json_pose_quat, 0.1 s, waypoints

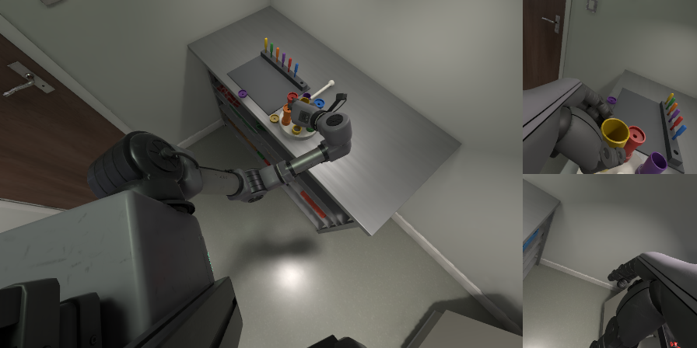R 486 -386 1225, 0 0 -100, 100 0 0, 96, tips 15 -12 123, 26 105 124, 5 106 125, -16 106 122, -40 102 103. L 508 452 1079, 48 63 -60, 79 -61 0, 30, tips 15 -24 124, 22 -68 125, 5 -69 125, -12 -43 56, -28 -40 50. Base. Head 69 69. Camera 180 52 1613, 13 34 -93, 93 -36 0
{"right": {"position": [0.486, -0.386, 1.225], "rotation": [0.000, 0.707, 0.707, 0.000], "gripper": 0.096, "thumb": [0.015, -0.012, 0.123], "index": [0.026, 0.105, 0.124], "middle": [0.005, 0.106, 0.125], "ring": [-0.016, 0.106, 0.122], "little": [-0.040, 0.102, 0.103]}, "left": {"position": [0.508, 0.452, 1.079], "rotation": [0.197, -0.803, -0.396, -0.399], "gripper": 0.030, "thumb": [0.015, -0.024, 0.124], "index": [0.022, -0.068, 0.125], "middle": [0.005, -0.069, 0.125], "ring": [-0.012, -0.043, 0.056], "little": [-0.028, -0.040, 0.050]}, "base": [0.000, 0.000, 0.000], "head": [1.199, 1.199]}

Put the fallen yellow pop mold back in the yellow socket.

{"right": {"position": [0.486, -0.386, 1.224]}, "left": {"position": [0.512, 0.454, 1.027], "rotation": [0.198, -0.803, -0.394, -0.401], "gripper": 0.015, "thumb": [0.017, -0.042, 0.119], "index": [0.022, -0.060, 0.123], "middle": [0.005, -0.060, 0.122], "ring": [-0.012, -0.042, 0.056], "little": [-0.027, -0.040, 0.051]}, "head": [1.189, 1.198]}
